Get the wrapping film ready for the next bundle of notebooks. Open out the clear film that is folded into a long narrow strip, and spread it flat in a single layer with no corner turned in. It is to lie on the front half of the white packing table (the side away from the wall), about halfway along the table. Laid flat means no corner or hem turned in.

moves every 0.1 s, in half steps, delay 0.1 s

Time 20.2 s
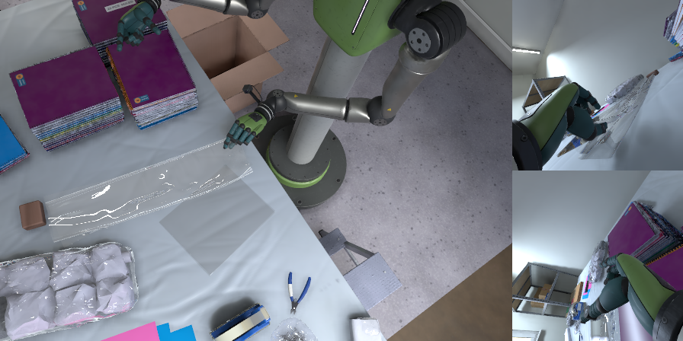C567 R440729443536487408411523462072t515488623i516605624m506543574r490540566l478539560e525756512 L507783389448556435536583543016t515475624i515432625m507456574r490460566l479461560e624762416

L502506501t500495500i501506500
L502504501t500496500i500505500
L502504501t500496500i500506500
L503506503t500496500i500506500
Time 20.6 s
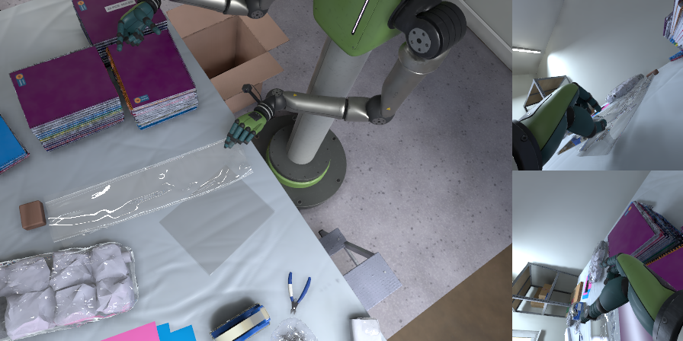C567 R440729443536487408411523462072t515488623i516605624m506543574r490540566l478539560e525756512 L507784390449556435535583543007t515470624i516439626m507456574r490460566l479461560e624762417

L503506503t500496500i501506500
L502506501t500496500i501506500
L502506501t500496500i501506499
Lt500495500i501506499
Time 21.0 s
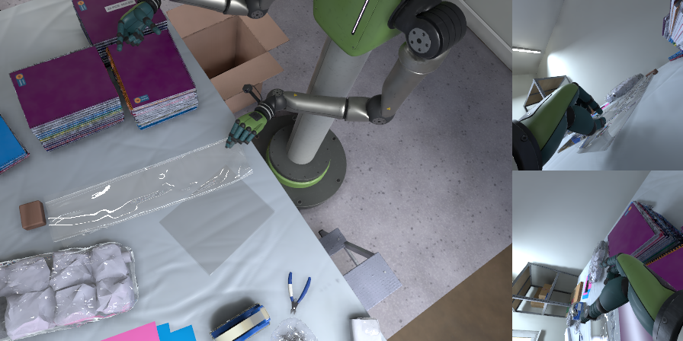C567 R440729443536487408411523462072t515488623i516605624m506543574r490540566l478539560e525756512 L508785390449556435535583543000t515465624i516445626m507456574r490460566l479461560e624762417

L501502502t500495500i501506498
L501502502t500495500
Lt500494500
Lt500492499
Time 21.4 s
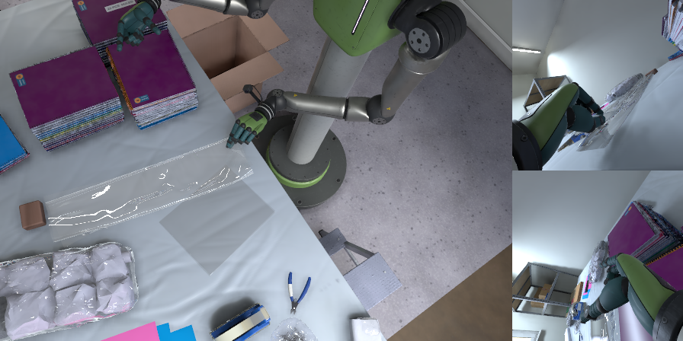C567 R440729443536487408411523462072t515488623i516605624m506543574r490540566l478539560e525756512 L508786391449556435535583543000t515463625i517449625m507456574r490460566l479461560e624762417

Lt500493498m500500499
Lt501489496i501509497m500500497r500499498l500499498
Lt501485494i502514495r500500497l501500497
Lm500500497
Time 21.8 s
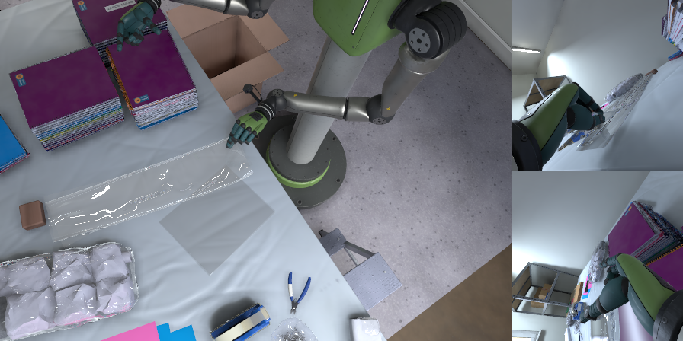C567 R440729443536487408411523462072t515488623i516605624m506543574r490540566l478539560e525756512 L508786391449556435535583543000t515461625i517448626m507456573r490460566l479461559e624762417

Lm500500497r500500497l501499497
Lm500500497r500500497l501500498
Lm500500497l500500498
Lm500500497r500500497l500500498
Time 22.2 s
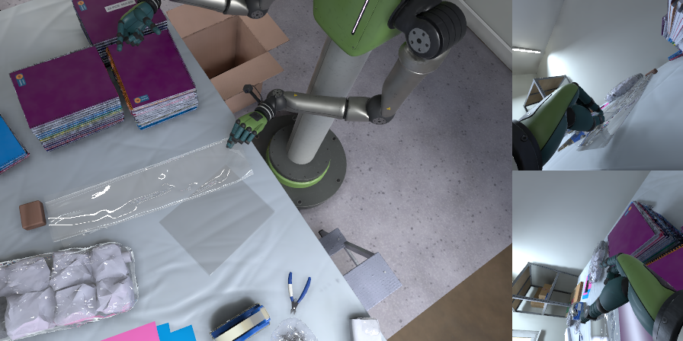C567 R440729443536487408411523462072t515488623i516605624m506543574r490540566l478539560e525756512 L508786391449556435535583543000t514461625i517449625m507456569r490460562l479460555e624762417

Lm500500497l500500498
Lm500500497r500499497l500499498
Lm500500497l500499498
Lr500499498
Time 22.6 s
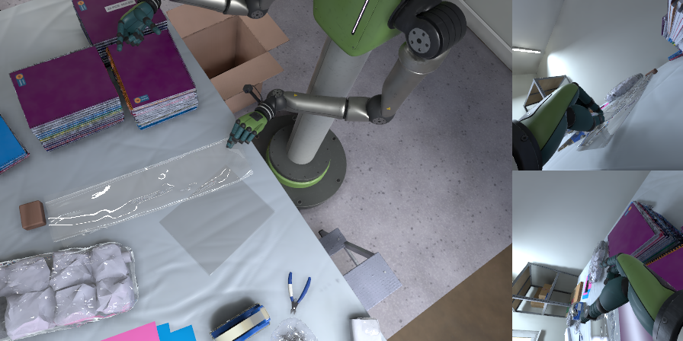C567 R440729443536487408411523462072t515488623i516605624m506543574r490540566l478539560e525756512 L508786391449556435535583543000t514461625i517449625m507456566r490460559l479460553e624762417

Lm500499498l500499499
Lr499499499l500499499
hold
Lr499499499
Lr500498499
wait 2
R504500499503500503500t500505501i500496501 L502494499500502500500t502486495
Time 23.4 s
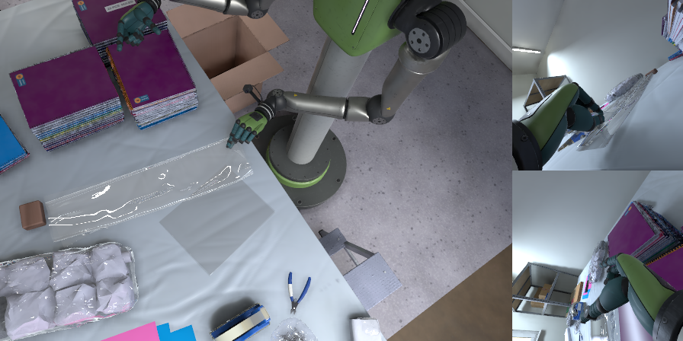C567 R440729443536487408411523462072t515488623i516605624m506543574r490540566l478539560e525756512 L508786391449556435535583543000t514461625i517449625m507455563r490457556l478458551e624762417

R510500497504500509500t500510501i499490501 L506486498502504499500t502487496i502511496
R518502497509498518500t500511501i500489501 L511478495503506497500
R526502495515498525500t500513500i500487500 L515468494505508495500e529498478
R531500492518498528500t500512500i500487500 L517460493505510495500t502488496i502510496e531496461
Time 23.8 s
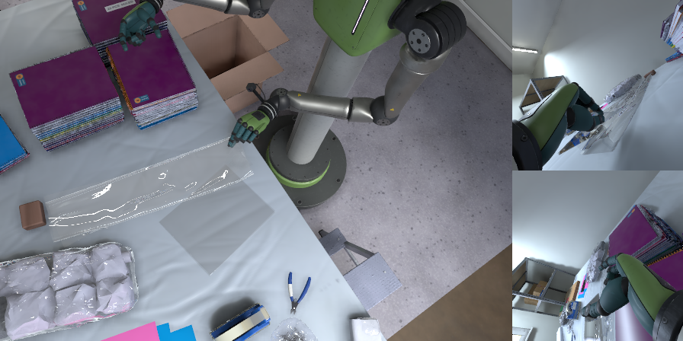C567 R443730443538496408409516462056t515498624i515594625m506543574r490540566l478539560e526757513 L510782390447558438538581544000t514461625i517449626m507455563r490457556l478458551e627762416

R535502491518498530500t500513500i500487500 L517458493506510492500e533496469
R535502493519498532500t500514500i500487500 L518456491506510492500e535496493
R535502493519498534500t500503500i500498500l501500499 L519454493507512494500e537496501
R537502490519498534500t500506500i500494500m500500498r500500498l501500498 L519454493507512494500
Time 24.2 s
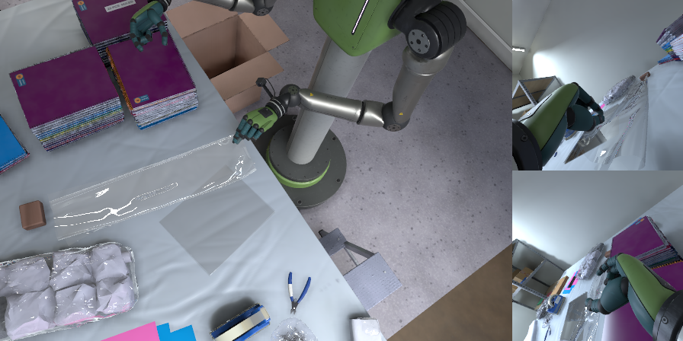C567 R450731441537518409407500462032t515514624i515578625m506543574r490540566l478539560e529758517 L513773389446564445546577544000t514460625i517448626m507455563r490457556l478458551e634761411

R537502490519498532500t500501500m501500500r501500500l501500500 L518454491507512494500
R537502492519498532500t500503500m500500501r500500501 L518456491505510495500
R537504492519498532500t500504500r500500501l500500501 L518456491504510493500
R537502490519496532500i500496500m499500500r500500499 L519456493506512492500
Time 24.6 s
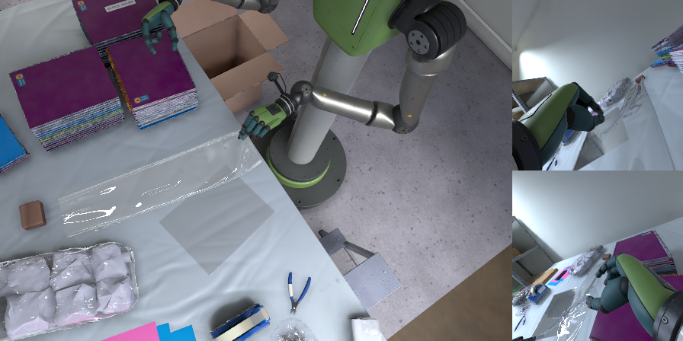C567 R458732439531540414410482460028t515516624i515575625m506543574r490540566l479539560e533758521 L517763388444568453553573543000t514460625i517448626m507455563r490457556l478458551e640760408

R537504490519496532500t500501500i499500500r500500499 L518456491507512494500
R537504490519498532500t500502500i500497500 L518456489507510494500
R541506491519498532500t500501500i500501500r500500501 L517452487506512492500e504488445
R547510490519498532500t500501500i500501500m501500501 L516446481504514491500e500482428
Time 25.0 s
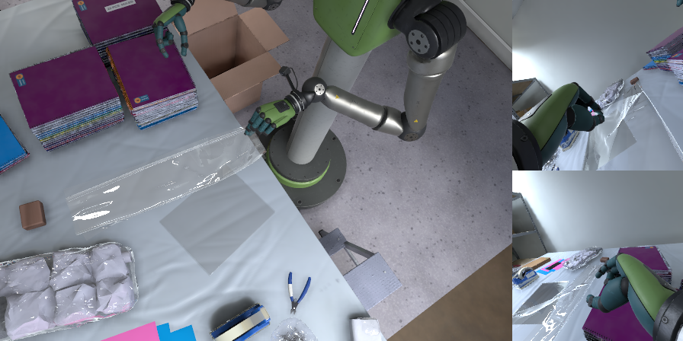C567 R466734437520558421417467455024t515519624i515573625m506543574r490540566l479539560e537758525 L521753386444573462560568542000t514460625i517448626m507455563r490457556l478458551e644758401

R553516488519498532500 L515438471504514491500e495476417
R558522485519498532500 L515430461506516490500e489468404
R564528483519498532500e562506507 L513424453505518488500e486454390
R568530484519496532500e562502517 L512422451505518488500e485442386
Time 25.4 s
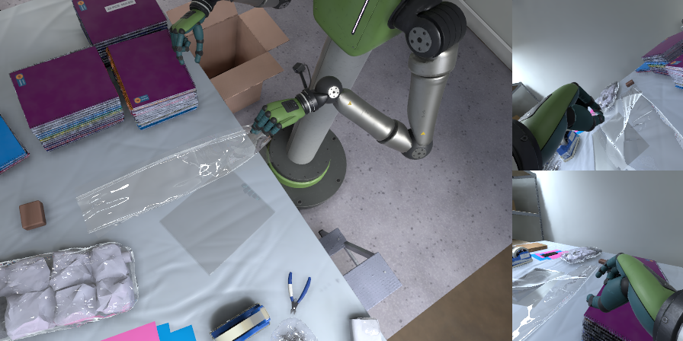C567 R477738435504572431428455448024t515520624i515574625m507543575r490540566l479539560e546759528 L524739380445578471570562536000t514460625i517448626m507455563r490457556l478458551e643753383

R568532484519496532500e548492535 L513420453505518488500
R568532484519498532500e552492532 L512418451505520488500
R568532484519498532500e555490527 L512418451505520488500
R568532484517498533500e552488526 L514422451505518488500
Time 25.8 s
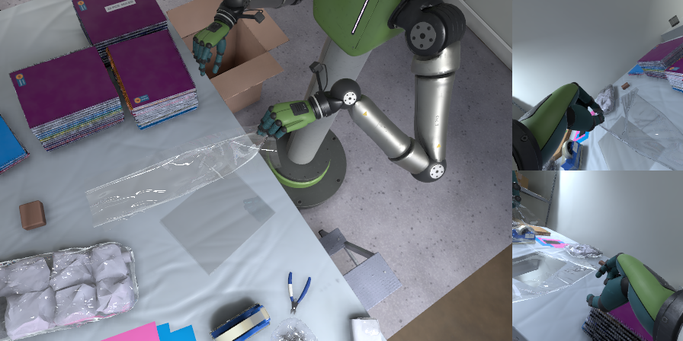C567 R491745432486580442441446440024t515520624i515574625m507543575r490540566l479539560e558759533 L527721370449584481579555527000t514460625i517448626m507455563r490457556l478458551e640738359

R567534487516496531500e551486528 L516426450505518488500
R561538490511496526500e547484529 L525438452506518492500
R552542493505498519500e542480534 L533452452505514497500
R543548497498498515500e535478538 L546468453502512499500e585428492
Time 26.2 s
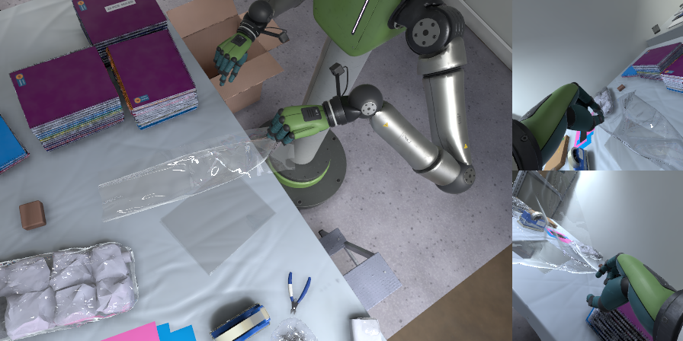C567 R504753430470581449454441433024t515520624i515574625m507543575r490540566l479539560e570756539 L531706360452587490586549517000t513460625i517448626m507455563r490457556l478458551e644718344

R537552499492498510500e535478532 L554482453501512502500e598432511
R533554502489498507500e539478523 L556486454501510504500e592452526
R532556502489498505500 L554488455501510504500e573482535
R532556502489498505500 L554488455501510504500e550518541
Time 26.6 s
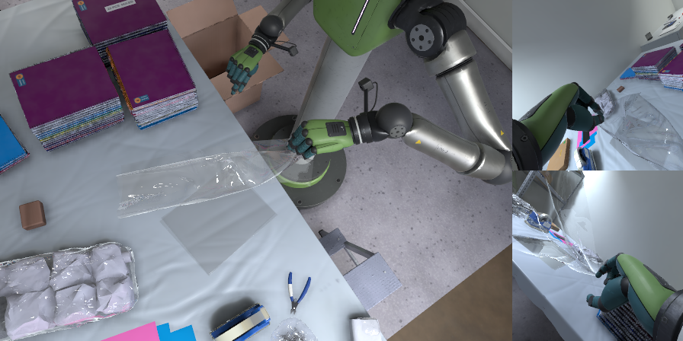C567 R512764429465575445459434436024t515520624i515574625m507543575r490540566l479539560e578751545 L543702350451587494586550510000t513460625i517448626m507455563r490457556l478458551e663705345

R532554502491498506500 L554488455499508504500
R529552501491498506500 L555488457499508504500
R527546501491498506500 L548490461501508502500
R521536501493498504500 L536492470501506502500
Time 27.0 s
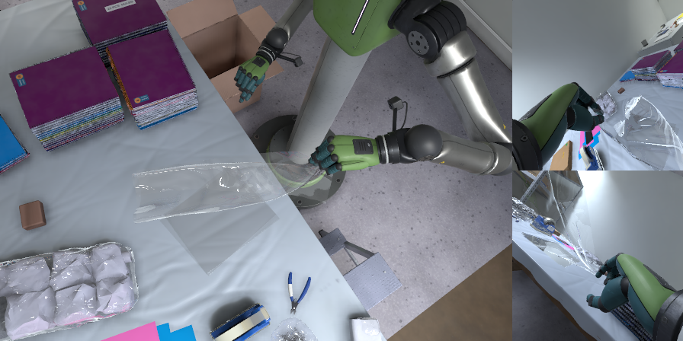C567 R519775429462569439464428441024t515520624i515574625m507543575r490540566l479539560e585748547 L554699341447585497585553504000t513460625i517449626m507455563r490457556l478458551e672711354

R513522501496500501500 L522496482498504501500
R506512500498500501500 L510498491500502500500
hold
L500500500
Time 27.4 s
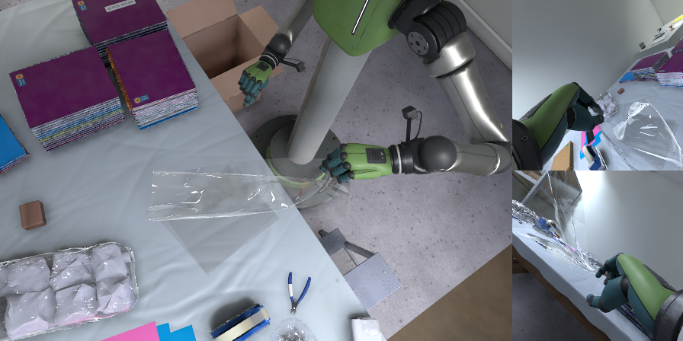C567 R521779429461567437465426443024t515520624i515574625m507543575r490540566l479539560e588747546 L558698337446584499584554502000t513460625i517449626m507455563r490457556l478458551e672715357

hold
hold
hold
hold
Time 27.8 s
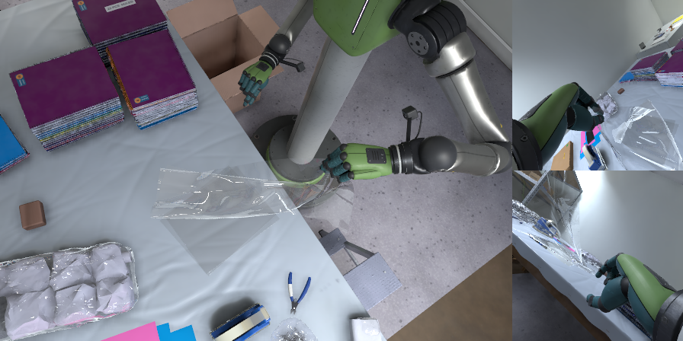C567 R521779429461567437465426443024t515520624i515574625m507543575r490540566l479539560e587747546 L558698337447585499585553502000t513460625i517449626m507455563r490457556l478458551e672715357

hold
hold
hold
hold
